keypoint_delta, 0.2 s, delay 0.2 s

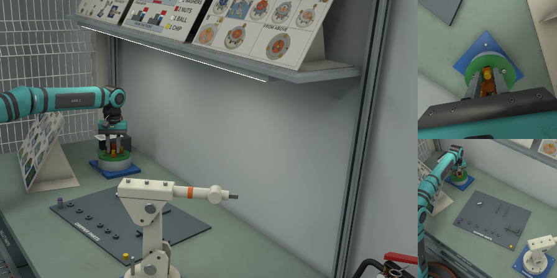R -360 699 1833, 0 100 0, -100 0 -9, 27. Base. Camera 797, 1 33 94, 100 -4 0

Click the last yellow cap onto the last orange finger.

R509476466500500500500500500 B500500500
